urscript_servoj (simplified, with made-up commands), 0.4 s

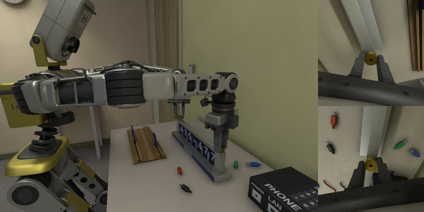R joints 97 37 -103 51 -81 86 -100, 584 -335 117, 1 0 -100, 92 40 1, 26. L joints 101 -6 -119 38 -60 81 99, 574 7 116, 0 0 -100, -86 50 0, 26. Torso joints 362. Base. Camera 278 -754 392, 23 94 -26, 97 -25 -4
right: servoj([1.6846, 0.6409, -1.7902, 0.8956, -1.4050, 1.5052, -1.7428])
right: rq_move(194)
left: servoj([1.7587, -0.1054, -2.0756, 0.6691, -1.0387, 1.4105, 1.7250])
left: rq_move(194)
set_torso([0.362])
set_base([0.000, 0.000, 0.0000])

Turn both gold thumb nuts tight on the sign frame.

right: servoj([1.7005, 0.6385, -1.8214, 0.8975, -1.3832, 1.4964, -1.3652])
right: rq_move(218)
left: servoj([1.7516, -0.0987, -2.0421, 0.6723, -1.0732, 1.4217, 1.3628])
left: rq_move(218)
set_torso([0.361])
